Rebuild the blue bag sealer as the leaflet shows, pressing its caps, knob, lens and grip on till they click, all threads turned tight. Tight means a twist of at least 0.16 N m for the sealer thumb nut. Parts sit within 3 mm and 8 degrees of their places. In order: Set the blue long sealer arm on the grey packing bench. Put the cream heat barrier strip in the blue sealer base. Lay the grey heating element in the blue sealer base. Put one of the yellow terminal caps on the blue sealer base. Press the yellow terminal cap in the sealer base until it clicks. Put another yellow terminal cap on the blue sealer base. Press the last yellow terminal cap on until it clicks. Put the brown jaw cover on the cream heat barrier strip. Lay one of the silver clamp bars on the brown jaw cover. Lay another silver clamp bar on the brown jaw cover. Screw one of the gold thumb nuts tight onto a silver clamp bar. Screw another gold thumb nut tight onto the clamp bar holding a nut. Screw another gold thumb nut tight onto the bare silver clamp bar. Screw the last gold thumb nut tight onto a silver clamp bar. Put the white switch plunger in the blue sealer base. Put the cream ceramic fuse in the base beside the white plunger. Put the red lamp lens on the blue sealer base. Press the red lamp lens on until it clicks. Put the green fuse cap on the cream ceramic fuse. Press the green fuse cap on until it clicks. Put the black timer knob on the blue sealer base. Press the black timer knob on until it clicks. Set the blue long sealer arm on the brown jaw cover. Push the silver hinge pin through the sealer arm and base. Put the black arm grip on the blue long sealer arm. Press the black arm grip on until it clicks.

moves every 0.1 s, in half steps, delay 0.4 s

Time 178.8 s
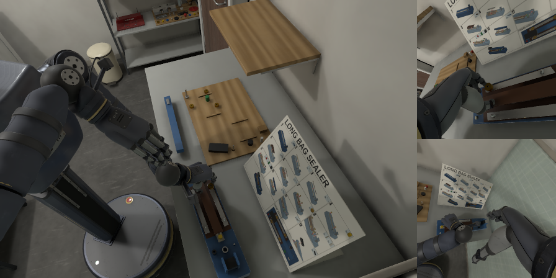C553 R451620337500600500595500470096t515488623i521606624m504606625r487607622l472604602e407580266 L480707352500600500419500441022t515476624i513421626m506456574r490459566l479461559e417687399

L534500524i501515497
L516500542
L487500542i499496501
L465500511i499492502
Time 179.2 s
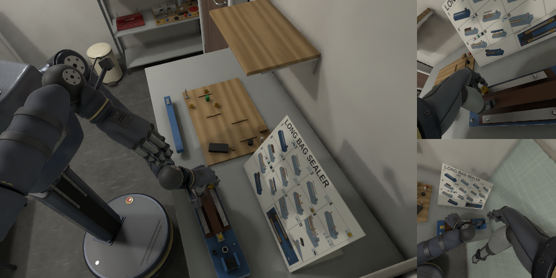C553 R451620337500600500595500470096t515488623i521606624m504606625r487607622l472604602e407580266 L483707348500600500418500442018t515476624i516429625m506456574r490459566l479461559e418685397

L458500479t499500500i499492502
L474500468
L495500474
L507502479i501509499
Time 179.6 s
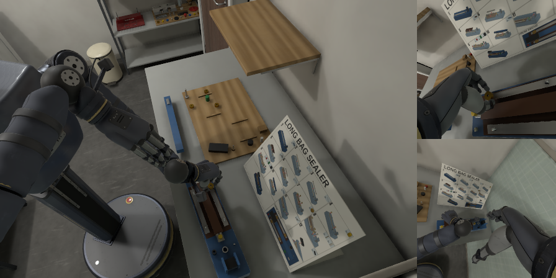C553 R451620337500600500595500470096t515488623i521606624m504606625r487607622l472604602e407580266 L485707355500600499418500442013t516476624i516439623m506456574r490459566l479461559e418686401

L509502477i502512499
L507500475i502514499
L509500479i503516498
L522500501i502517498
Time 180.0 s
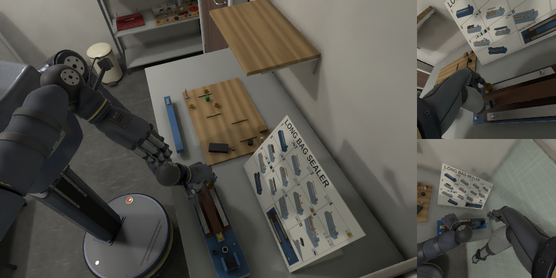C553 R451620337500600500595500470096t515488623i521606624m504606625r487607622l472604602e407580266 L480707352500600500419500441022t515476624i513421626m506456574r490459566l479461559e416687398

L533500526i502515497e520492521
L516500542t501500500
L487500542i499496501
L463500511i498492502
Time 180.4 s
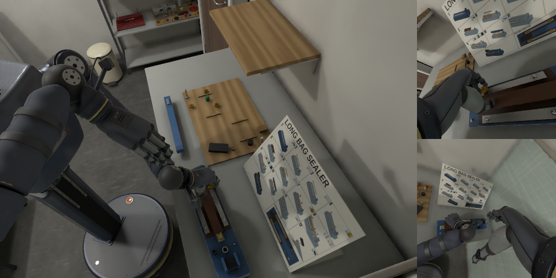C553 R451620337500600500595500470096t515488623i521606624m504606625r487607622l472604602e407580266 L482707348500600500419500442020t515476624i515425626m506456574r490459566l479461559e417686396

L458500479i499492502
L474500468
L497500475
L509502477i501509499
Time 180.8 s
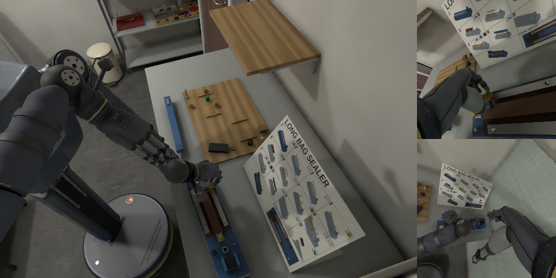C553 R451620337500600500595500470096t515488623i521606624m504606625r487607622l472604602e407580266 L484707356500600500418500442015t516476624i516436624m506456574r490459566l479461559e417687402

L509502477i502512498
L507500475i502514498
L509500479i503516498
L522500501i503517497
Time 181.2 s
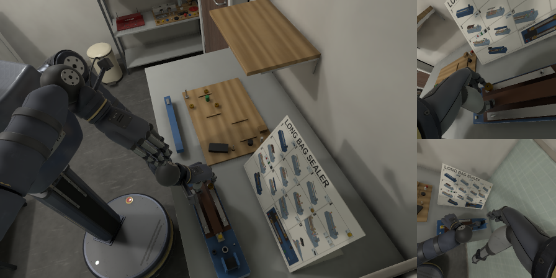C553 R450620337500600500595500470096t515488623i521606624m504606625r487607622l472604602e407580266 L480707352500600500419500441022t516476624i513421626m506456574r490459566l479461559e416687399

L533500526i502514497
L516500542t499499500i500506499
L487500542i499495502
L465500511i499492502
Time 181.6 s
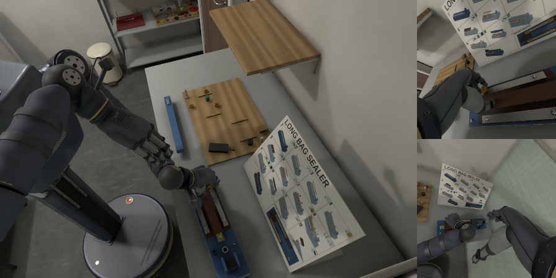C553 R451620337500600500595500470096t515488623i521606624m504606625r487607622l472604602e407580266 L483707348500600500418500442018t515476624i516429625m506456574r490459566l479461559e418685396

L458500479i499493501
L474500468t500501500e495500485
L495500474
L507502479i501510499
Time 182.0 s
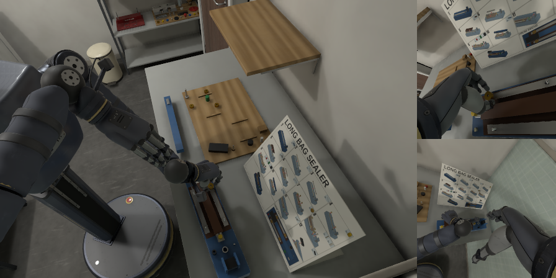C553 R451620337500600500595500470096t515488623i521606624m504606625r487607622l472604602e407580266 L484707356500600499418500442015t515476624i516436625m506456574r490459566l479461559e417687401

L509500477i502513499
L507500475i502515499
L509500479i503516498
L522500501i502517498
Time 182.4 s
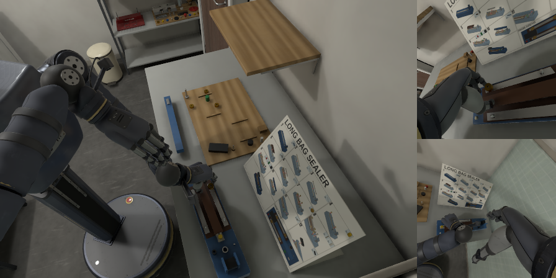C553 R451620337500600500595500470096t515488623i521606624m504606625r487607622l472604602e407580266 L480707351500600500419500441022t514476624i513421626m506456574r490459566l479461559e417687399

L534500524i502514498
L528500524t501499500i500506499
L514500513i499495501
Li498492501
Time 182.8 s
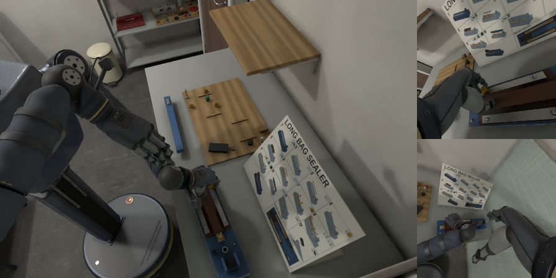C553 R451620337500600500595500470096t515488623i521606624m504606625r487607622l472604602e407580266 L483707348500600500418500442018t514476624i516430625m506456574r490459566l479461559e418685396

Li499493501
hold
hold
L486500517i500499500
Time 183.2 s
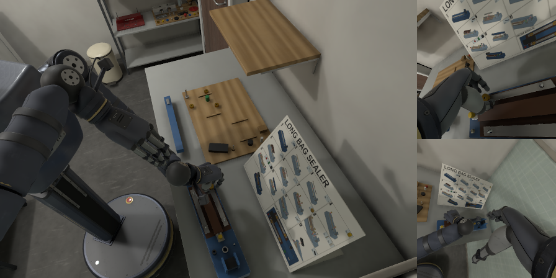C553 R451620337500600500595500470096t515488623i521606624m504606625r487607622l472604602e407580266 L487707352500600500418500442015t515476624i516436625m506456574r490459566l479461559e420685398

L473500531
L461500512
L457500481t499500500
L474500468
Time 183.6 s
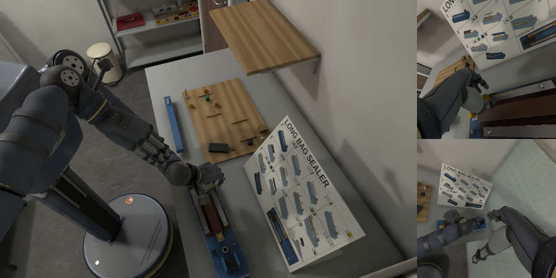C553 R451620337500600500595500470096t515488623i521606624m504606625r487607622l472604602e407580266 L487707352500600500418500442017t515476624i515431625m506456574r490459566l479461559e419685399

L497500475
L507500479i501509499
L509500477i502512499
L507500475i502515499
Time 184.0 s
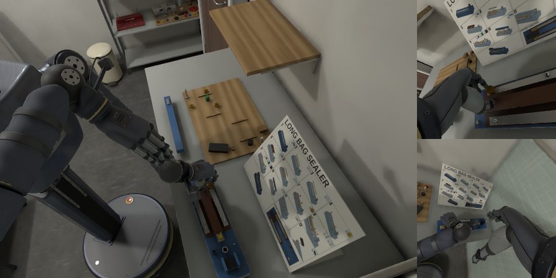C553 R451620337500600500595500470096t515488623i521606624m504606625r487607622l472604602e407580266 L480707354500600499419500442019t515476624i515428626m506456574r490459566l479461559e416688401

L509502479i503517498
L522500501i502517498e517492506
L533500526i502514497
L516500542t501500500
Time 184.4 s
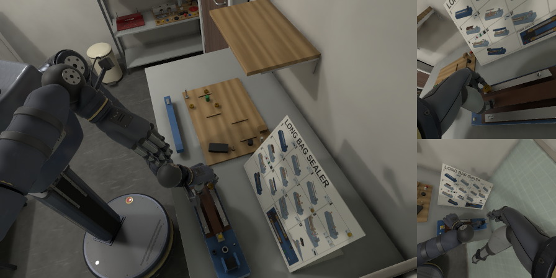C553 R451620338500600500595500470096t515488623i521606624m504606625r487607622l472604602e407580266 L481707350500600500419500441022t515476624i513421626m506456574r490459566l479461559e416687397

L485500542i499496501
L463500512i498492502
L458500479i499492502
L474500468
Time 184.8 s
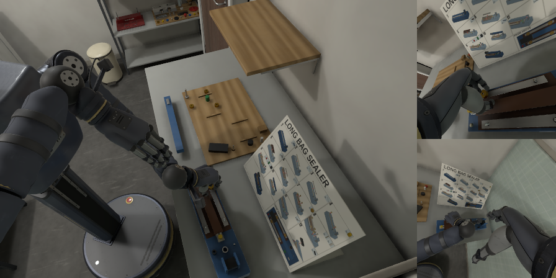C553 R450620337500600500595500470096t515488623i521606624m504606625r487607622l472604602e407580266 L486707351500600500418500442013t515476624i516439624m506456574r490459566l479461559e419685399

L497500475
L509502477i501509499
L509502477i502512498
L507500475i503515498
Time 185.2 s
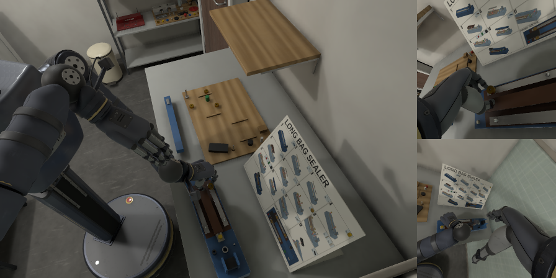C553 R450620337500600500595500470096t515488623i521606624m504606625r487607622l472604602e407580266 L480707353500600500419500442021t515476624i514424626m506456574r490459566l479461559e416688400

L509500479i503516498
L522500501i502517498
L533500526i501513497
L516500542i500505499
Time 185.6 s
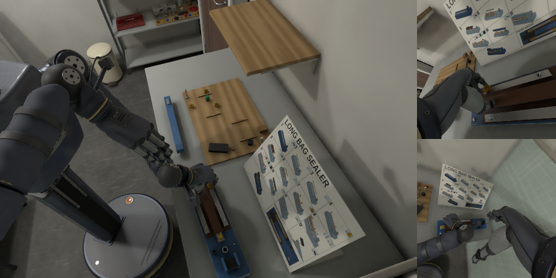C553 R451620338500600500595500470096t515488623i521606624m504606625r487607622l472604602e407580266 L481707350500600500419500442022t515476624i514421626m506456574r490459566l479461559e417686397

L487500542i499495501
L465500511i499492502e483512521
L458500479
L474500468i499497501
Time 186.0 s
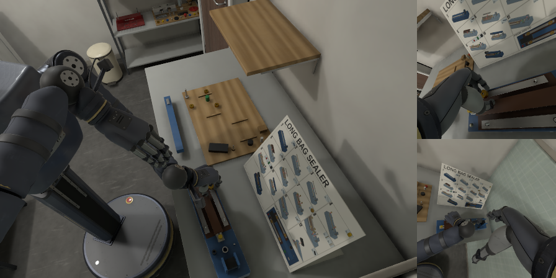C553 R450620337500600500595500470096t515488623i521606624m504606625r487607622l472604602e407580266 L486707351500600500418500442013t515476624i517439623m506456574r490459566l479461559e419686399

L495500474
L507502479i501509499
L509502477i502512498
L507500475i503515498
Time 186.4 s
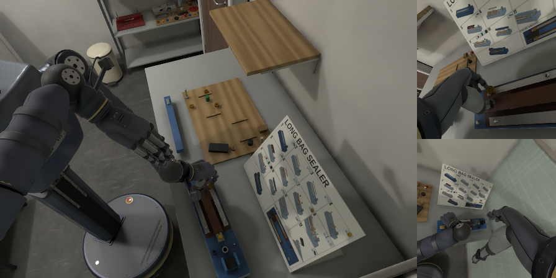C553 R451620337500600500595500470096t515488623i521606624m504606625r487607622l472604602e407580266 L480707353500600500419500442021t515476624i515424626m506456574r490459566l479461559e416687400

L509500479i503516498
L520500500i502517498
L531500525i501513497
L516500542
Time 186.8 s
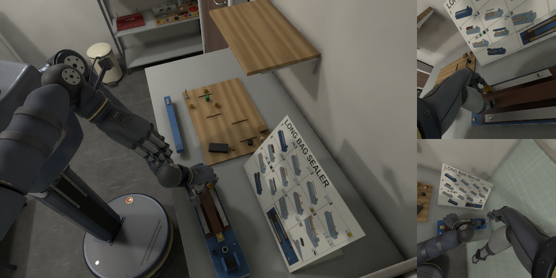C553 R451620338500600500595500470096t515488623i521606624m504606625r487607622l472604602e407580266 L482707350500600500419500442022t515476624i514422626m506456574r490459566l479461559e417686397

L487500542i499496501
L465500511i499492502
L459500479
L474500468t499500500i499496501
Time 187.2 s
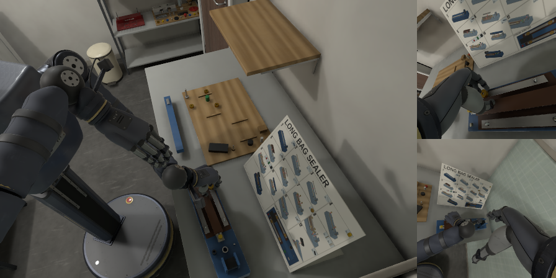C553 R450620337500600500595500470096t515488623i521606624m504606625r487607622l472604602e407580266 L486707351500600500418500442013t515476624i516439623m506456574r490459566l479461559e419685399

L495500474
L507502479i501509499
L509502477i502512499
L507502475i502514498
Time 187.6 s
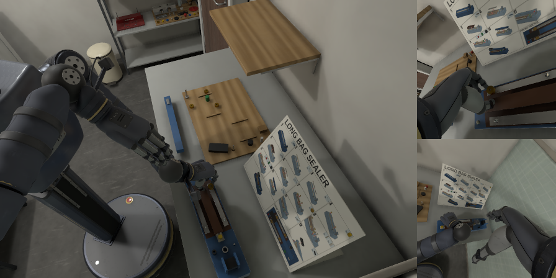C553 R451620337500600500595500470096t515488623i521606624m504606625r487607622l472604602e407580266 L480707354500600499419500442018t515476624i515428625m506456574r490459566l479461559e416688401

L509500479i503516498
L522500501i503517498
L533500526t501500500i502515498e520492521
L516500542t501500500i501506499
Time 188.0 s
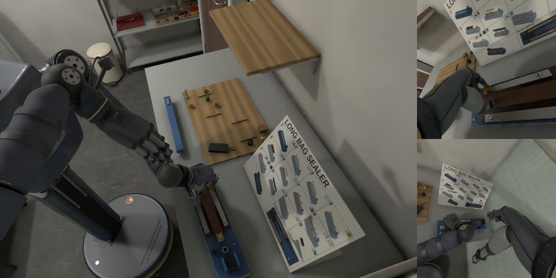C553 R451620338500600500595500470096t515488623i521606624m504606625r487607622l472604602e407580266 L481707350500600500419500442022t515476624i513421626m506456574r490459566l479461559e417686397

L487500542i499495501
L463500511i498492501
L458500479
L474500468
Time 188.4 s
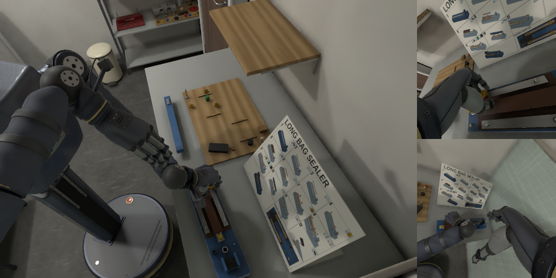C553 R450620337500600500595500470096t515488623i521606624m504606625r487607622l472604602e407580266 L486707351500600500418500442013t515476624i517439624m506456574r490459566l479461559e419685400

L495500474i500502500
L507500479i502509499
L509500477i502512499
L509500475i503515499
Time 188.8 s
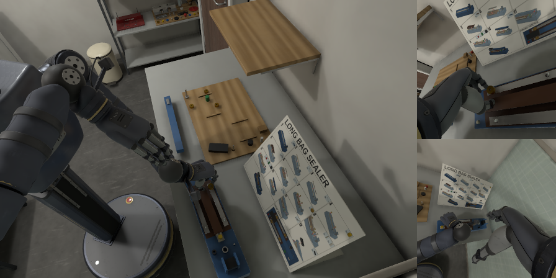C553 R451620337500600500595500470096t515488623i521606624m504606625r487607622l472604602e407580266 L480707354500600499419500442018t515476624i515428626m506456574r490459566l479461559e416687401

L509500477i503517498
L523500499i503517498
L533500526i501514497
L515500544i500504499
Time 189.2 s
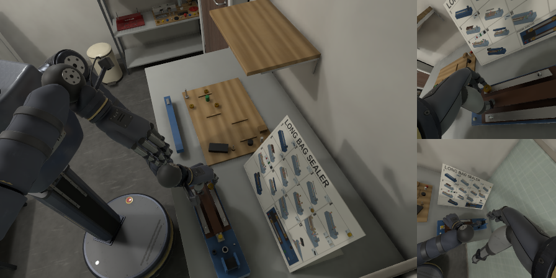C553 R451620338500600500595500470096t515488623i521606624m504606625r487607622l472604602e407580266 L481707350500600500419500442022t515476624i514421626m506456574r490459566l479461559e417686397

L487500542i499495501
L465500511i499492502
L458500479
L474500468e497500485
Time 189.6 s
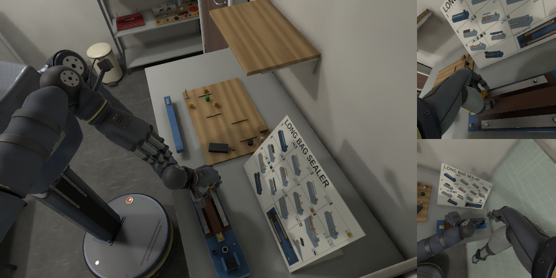C553 R450620337500600500595500470096t515488623i521606624m504606625r487607622l472604602e407580266 L486707351500600500418500442013t515476624i517439624m506456574r490459566l479461559e419686399

L495500474i500503499
L507502479i501510499
L509502477i502512498
L507500475i502515498
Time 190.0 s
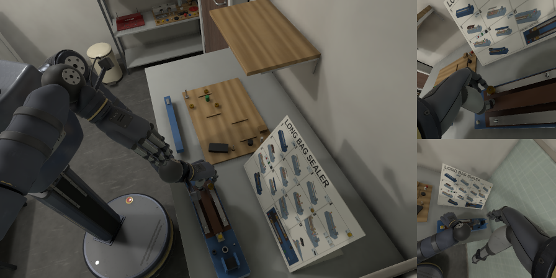C553 R451620337500600500595500470096t515488623i521606624m504606625r487607622l472604602e407580266 L480707353500600500419500442020t515476624i515424626m506456574r490459566l479461559e416687400

L509500477i503516498
L523500499i503517498
L534500522i502515497
L527500526i500502499
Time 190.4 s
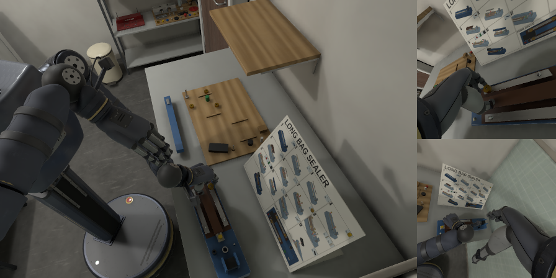C553 R451620338500600500595500470096t515488623i521606624m504606625r487607622l472604602e407580266 L481707350500600500419500442022t515476624i514422626m506456574r490459566l479461559e417686397

L514500513i499494501
Li499492502
hold
Li499498501
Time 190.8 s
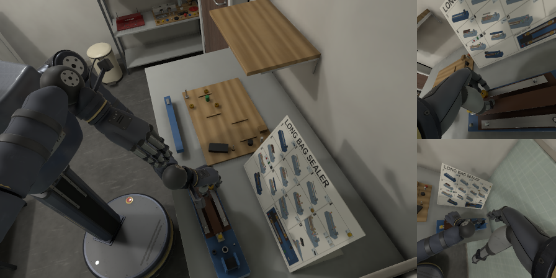C553 R450620337500600500595500470096t515488623i521606624m504606625r487607622l472604602e407580266 L486707351500600500418500442013t515476624i517439623m506456574r490459566l479461559e420685398

hold
hold
L500500502
L497500503
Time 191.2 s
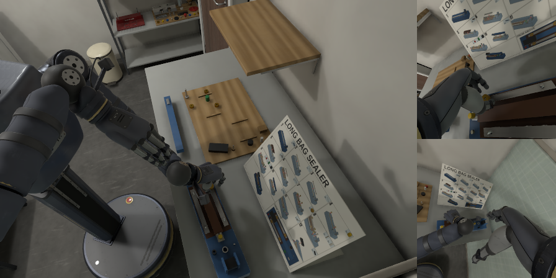C553 R451620337500600500595500470096t515488623i521606624m504606625r487607622l472604602e407580266 L487707351500600500418500442017t515476624i516431625m506456574r490459566l479461559e420685398

L486500519500502500500
L473500531
L461500512
L457500483
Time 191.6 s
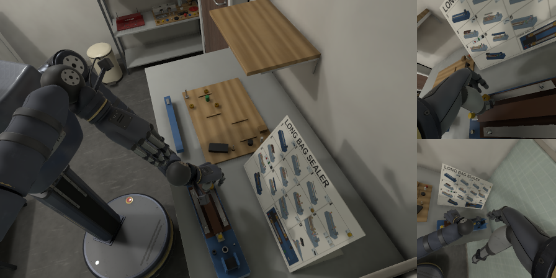C553 R451620337500600500595500470096t515488623i521606624m504606625r487607622l472604602e407580266 L487707352500600500418500442017t515476624i515431626m506456574r490459566l479461559e420685398

L476500470
L497500475
L507500477i502507499
L509500477i502511498
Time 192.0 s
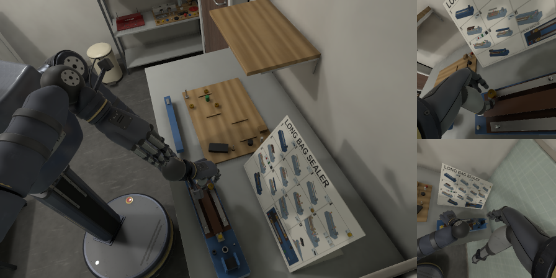C553 R451620337500600500595500470096t515488623i521606624m504606625r487607622l472604602e407580266 L481707355500600499418500443017t515476624i515431626m506456574r490459566l479461559e415688401

L507500475i503514498
L509500477i503516498
L523500499i503517497
L532500523i502517497
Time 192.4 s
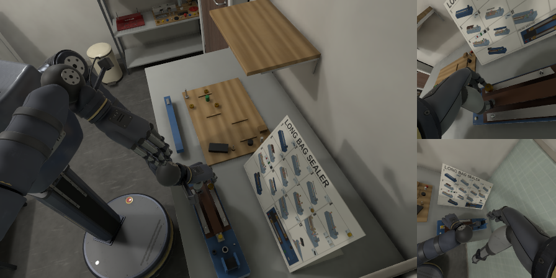C553 R451620338500600500595500470096t515488623i521606624m504606625r487607622l472604602e407580266 L480707351500600500419500442022t515476624i513421626m506456574r490459566l479461559e416687398

L516500540e509502535
L487500540i499497501
L465500513i499492502
L457500481i499492502
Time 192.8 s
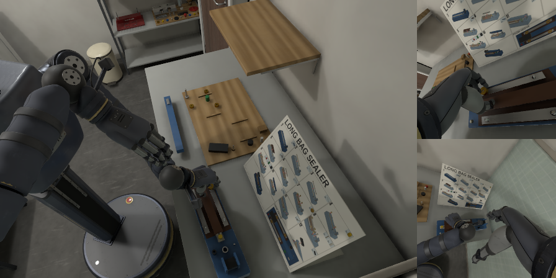C553 R451620337500600500595500470096t515488623i521606624m504606625r487607622l472604602e407580266 L484707350500600500418500443015t515476624i516435624m506456574r490459566l479461559e419686398

L474500468
L496500472i500501500
L507500479i501508499
L511500478i502512499
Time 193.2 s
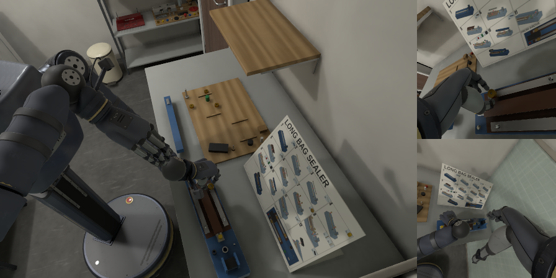C553 R451620337500600500595500470096t515488623i521606624m504606625r487607622l472604602e407580266 L482707355500600499418500443015t515475624i516435624m506456574r490459566l479461559e417687402

L510502473i503514499
L511500476i503516498
L524500495i503518498
L534500522i502517497
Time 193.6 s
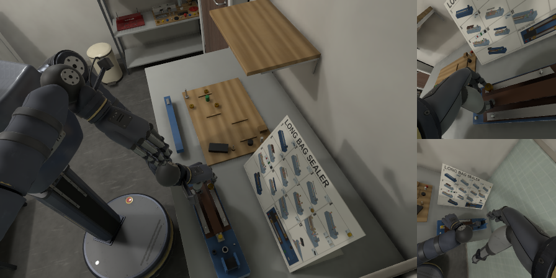C553 R451620338500600500595500470096t515488623i521606624m504606625r487607622l472604602e407580266 L480707352500600500419500442022t515476624i513421626m506456574r490459566l479461559e417687398

L515500542
L486500544i499497500
L465500513i499492502
L457500481i499492502
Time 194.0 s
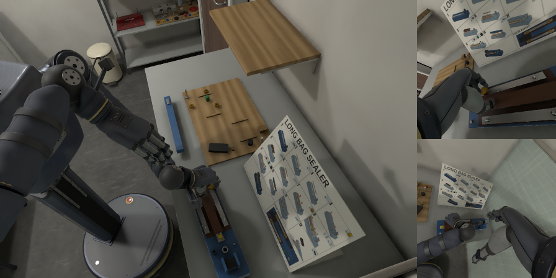C553 R451620337500600500595500470096t515488623i521606624m504606625r487607622l472604602e407580266 L484707349500600500418500443016t515476624i516435625m506456574r490459566l479461559e419685398

L474500468
L496500472
L509500477i501508499
L511500476i502511499
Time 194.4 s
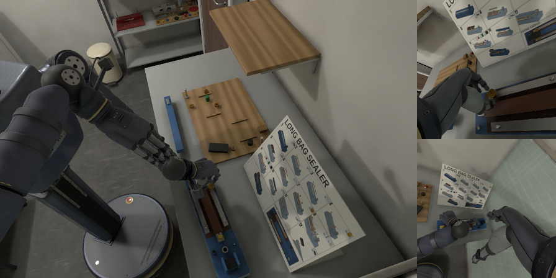C553 R451620338500600500595500470096t515488623i521606624m504606625r487607622l472604602e407580266 L481707355500600499418500443016t515476624i516433625m506456574r490459566l479461559e415688401

L512500472i503513498e513490486
L515500470i503514498
L527500489i503517497
L533500519i502517497
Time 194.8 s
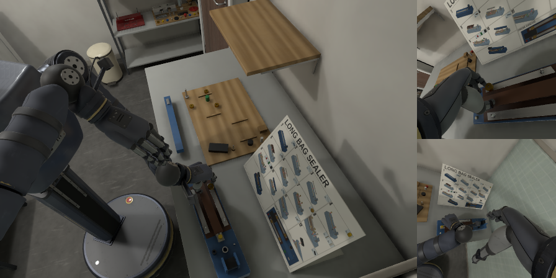C553 R450620338500600500595500470096t515488623i521606624m504606625r487607622l472604602e407580266 L480707352500600500419500442022t515476624i513422626m506456574r490459566l479461559e416687398

L515500544i501506499
L486500544i499496501
L465500513i499493502
R500500500 L459500481
